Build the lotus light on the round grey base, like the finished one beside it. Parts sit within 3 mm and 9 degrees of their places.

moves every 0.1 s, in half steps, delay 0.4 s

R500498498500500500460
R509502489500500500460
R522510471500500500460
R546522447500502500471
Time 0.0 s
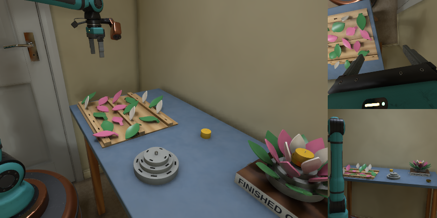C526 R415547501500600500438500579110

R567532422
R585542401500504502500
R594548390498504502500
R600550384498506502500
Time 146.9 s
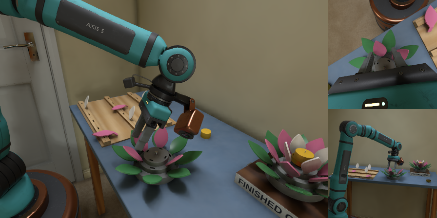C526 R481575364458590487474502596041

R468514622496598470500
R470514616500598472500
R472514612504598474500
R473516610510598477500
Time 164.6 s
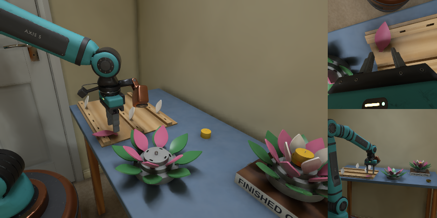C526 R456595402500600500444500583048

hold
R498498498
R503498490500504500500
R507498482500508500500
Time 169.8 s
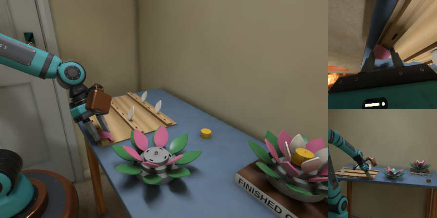C526 R447598396543587477537506593041

R500458498502498500508
R506422494
R517394491504504498508
R537380482514520495500
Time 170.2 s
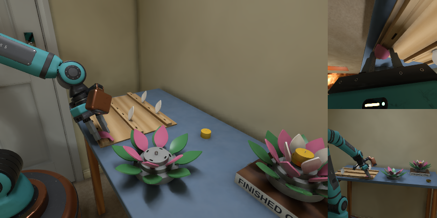C526 R447598396543587477537506593039

R556382474527540492500
R572406467539560489500
R579430463547574485500
R581456463553580486500
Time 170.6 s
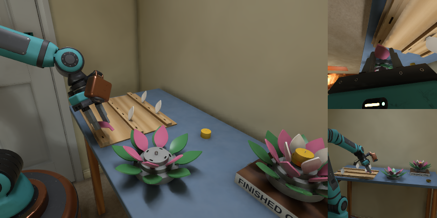C526 R450582395543588479540502592039

R579470465555582488500
R574482467555584490500
R572488467553584493500
R570492469552584495500
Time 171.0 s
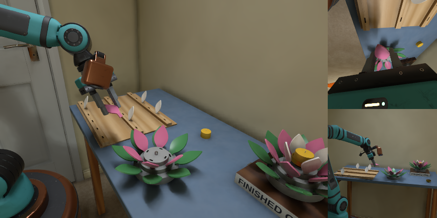C526 R463568389543589485572477566038

R570494469552584497500
R570496469552584497500
R572496469552584499500
R572500467552584503500
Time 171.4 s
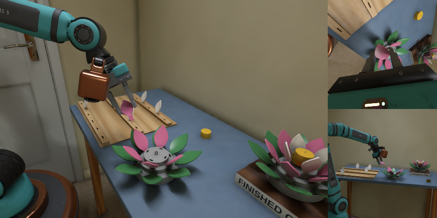C526 R476566384541591494591459512038

R574502467552584505500
R581510463552584507500
R585520462552582507500
R587538462545574509500
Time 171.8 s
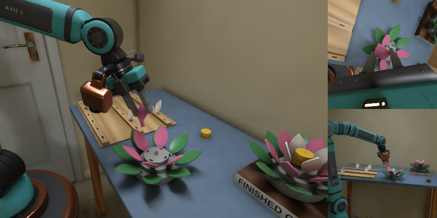C526 R489566378540591502581465454038

R583556463538562509500
R558564474524538506500
R533558484512518501500
R510536495
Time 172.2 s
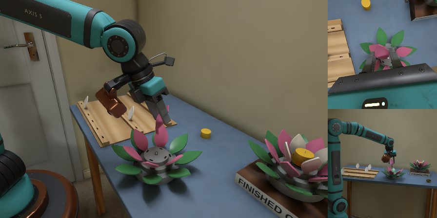C526 R504569372539592510548489413038

R500516498
hold
hold
hold
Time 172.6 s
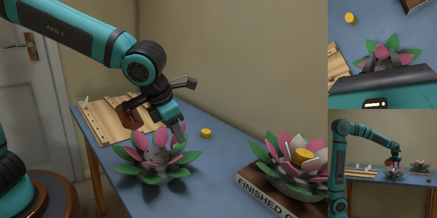C526 R512580368539591514533500406038

hold
R498498500500502500500
R498500500500502502500
R496504500500502504500
R494508500500500506500
R494510500500500506500
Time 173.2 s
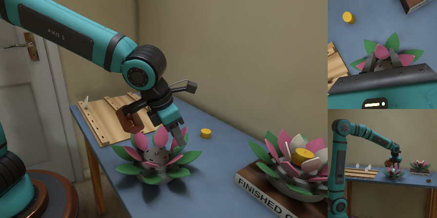C526 R512581368539591514533500406038

R496510500500500506500
R496512500
R496512500
R496514500
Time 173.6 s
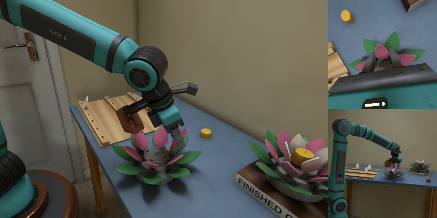C526 R512582368536592513532501405038

R496516500
R496518500
R496514500
hold
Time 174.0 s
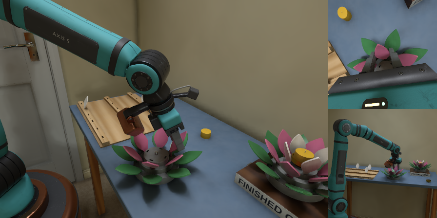C526 R511585368535593513532501405039

R496500500
R496500500
hold
hold
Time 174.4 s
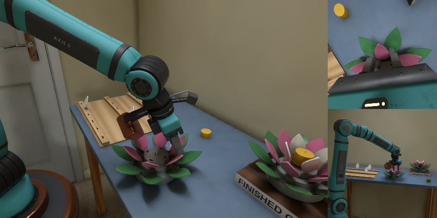C526 R511588368535593513532501405039

R498500500500500500515
hold
R498498500
hold
hold
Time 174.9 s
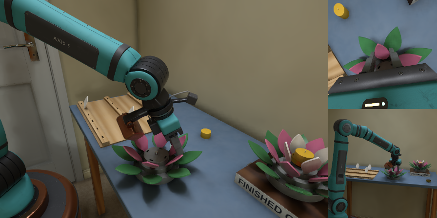C526 R511588368535593513532501405039

hold
hold
hold
R496496502
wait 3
R494474500
R492452495
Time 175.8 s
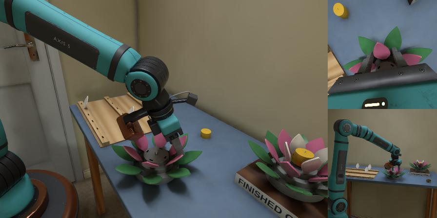C526 R511588368535593513532501405054

R497430488
R504426476500500500509
R513434459500500502500
R518448443498500504500
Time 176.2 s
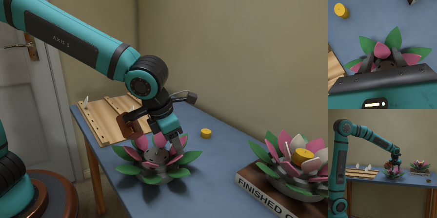C526 R510585368535593513532501405054

R523464429498500506500
R525478422497500508500
R528490412495500510500
R531500402495502514500
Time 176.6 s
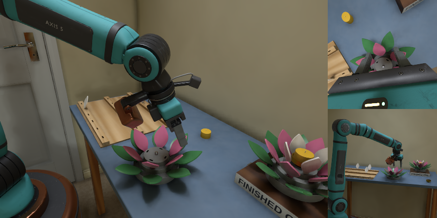C526 R512574362534593513532502405063

R536508384493502518500
R543514369491500521500
R546518357490500523500
R546520353490500523500
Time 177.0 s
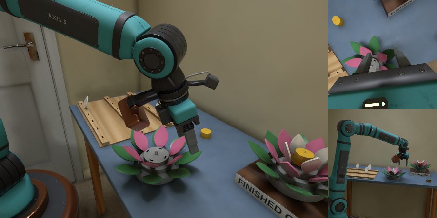C526 R517571347528595511532502405063

R546518353490502523500
R546520353491502521500
R545524361491500519500
R540528374491500515500
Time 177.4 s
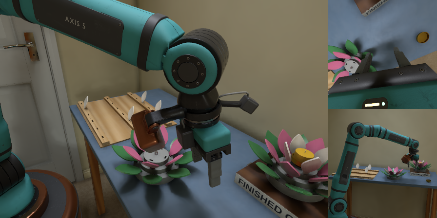C526 R525574323515599507532502405063

R530534406
R518536439
R508526470498500502500
hold
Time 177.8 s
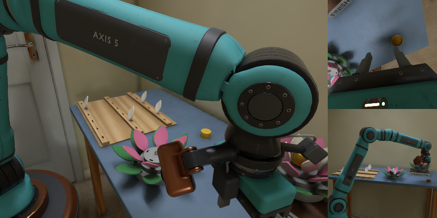C526 R533579298502600502531501405063

hold
hold
hold
R496520500
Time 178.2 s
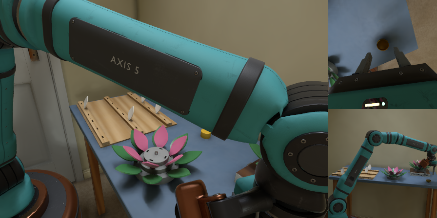C526 R536584290500600500531500405063

R496546500
R496570500
R498578500
R498568500
R498550500
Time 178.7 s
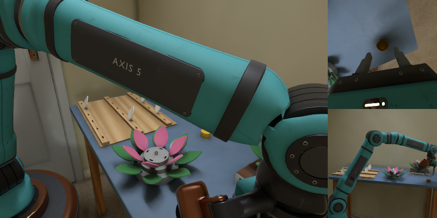C526 R536586290500600500531500405063

R498526500
hold
hold
hold
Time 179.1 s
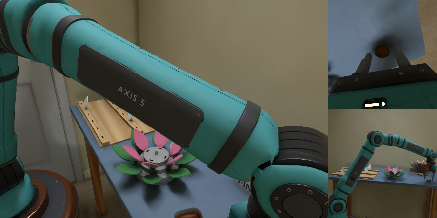C526 R536599290500600500531500405063

R498496502500500500480
hold
hold
hold
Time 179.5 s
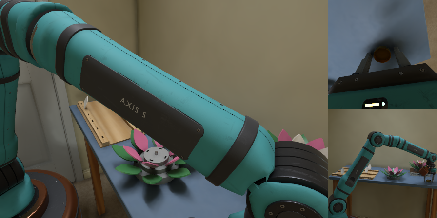C526 R536602290500600500531500405063

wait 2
R496478502500500498496
R491458509
R478436535
R462426566
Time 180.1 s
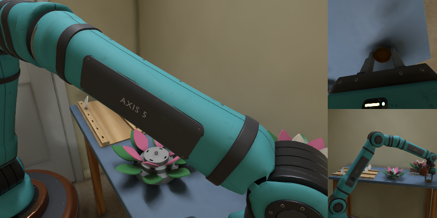C526 R536602290500600500531500405045

R443426596
R432432616
R427436625
R427438627
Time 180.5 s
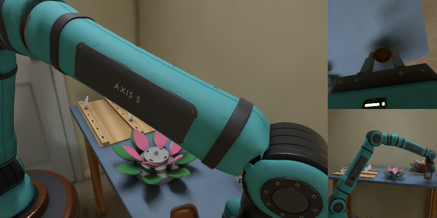C526 R533593295500600500531500405045

R427438629
R425438629
R423440631
R423446631
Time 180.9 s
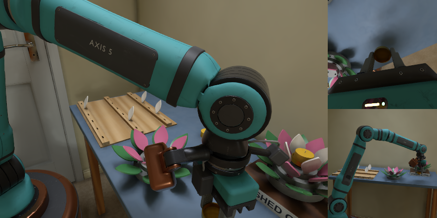C526 R522582316501600500531499405045

R423464633
R425486631
R436528616
R450562591
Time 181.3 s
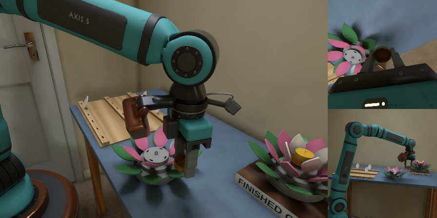C526 R509572339501600500531499405045

R468578556
R482568527
R491542509
R496518504500500500500
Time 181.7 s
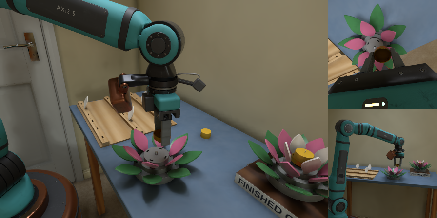C526 R498575359501600500531499405045

hold
hold
hold
R500500498
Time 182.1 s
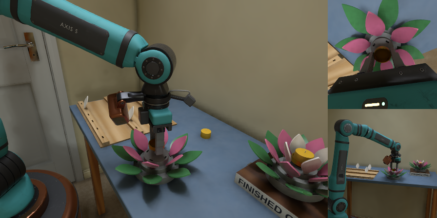C526 R496585363500600500531500405045

R500504498
R500508498
R498510500
R498514500
R498514500
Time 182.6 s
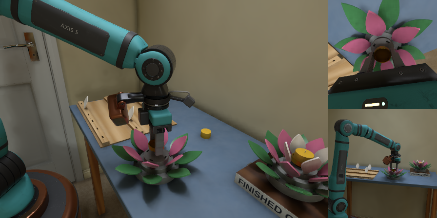C526 R496585363500600500531500405045

R498512500
hold
hold
hold
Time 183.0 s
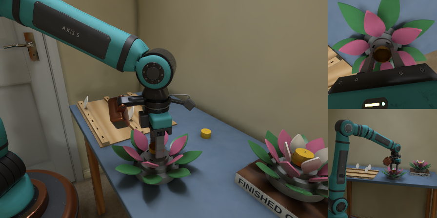C526 R496587363500600500531500405045

R498500500500500500510
hold
hold
hold
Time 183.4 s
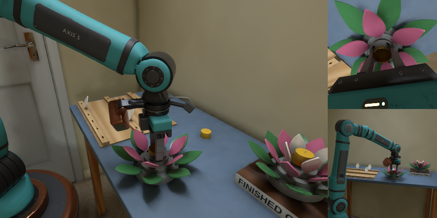C526 R496589363500600500531500405045

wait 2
R498474500
R500448504
R515420519
R536410538500498498500
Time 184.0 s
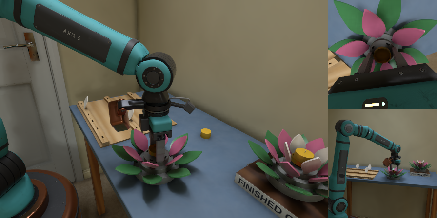C526 R496589363500600500531500405055

R566426569500494500500
R590452592500490500500
R605482609500488500500
R611502614500486500500
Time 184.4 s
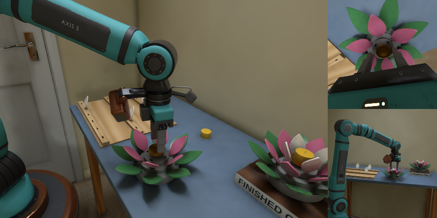C526 R499578365501600500531500405055

R609514616500484500500
R609520616500484500500
R605526611502486498500
R595530601502488498500
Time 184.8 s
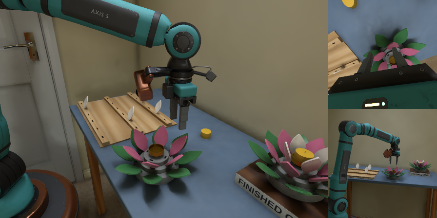C526 R516573382500600500538500407055

R571536575
R547538549
R522528526
hold
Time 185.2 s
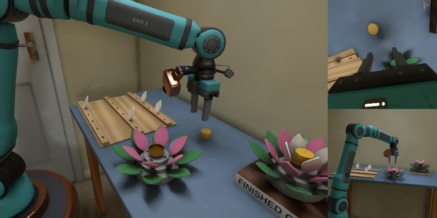C526 R534577401500600500545500411055

hold
hold
hold
R498520500
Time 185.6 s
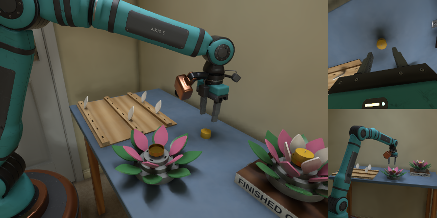C526 R541583408500600500547500412055

R498546500500498500500
R498570502
R498578502
R496568502
R496550500
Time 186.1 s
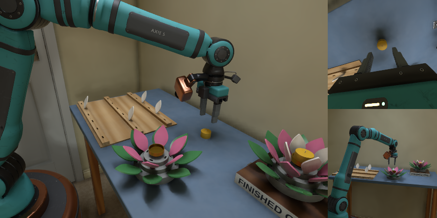C526 R541586408500600500547500412055

R496526500
hold
hold
hold
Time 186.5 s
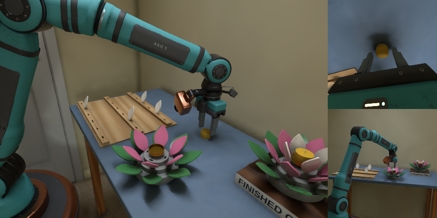C526 R541598408500600500547500412055

R498498500500500500479
hold
hold
hold
hold
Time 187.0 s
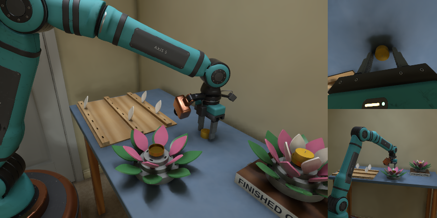C526 R541600408500600500547500412055

hold
R496474500500500500506
R494448498
R483410487
R466388470
R440388442
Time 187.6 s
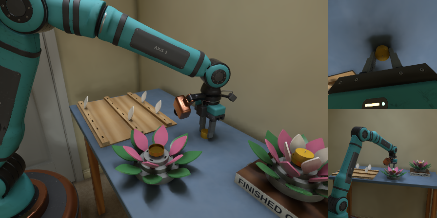C526 R541600408500600500547500412037

R416400414
R397428395
R385450386
R380470382
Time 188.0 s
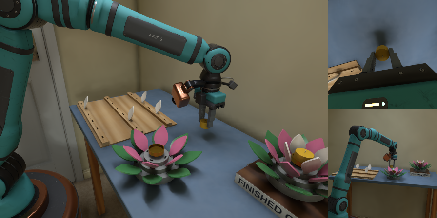C526 R536583403500600500548500412037

R380484380
R383502384
R393518393
R419536420
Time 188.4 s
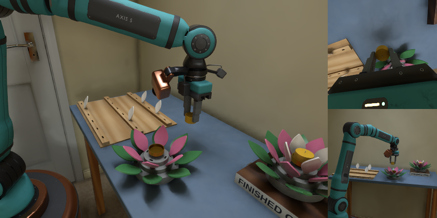C526 R517573384500600501548501412037

R449544450
R476536476
hold
hold
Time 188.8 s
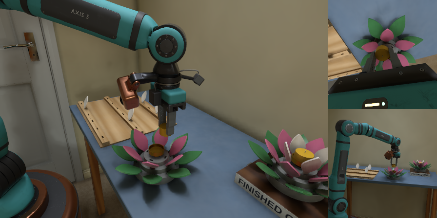C526 R499575366500600501548501412037

hold
hold
R498502500
R498508500
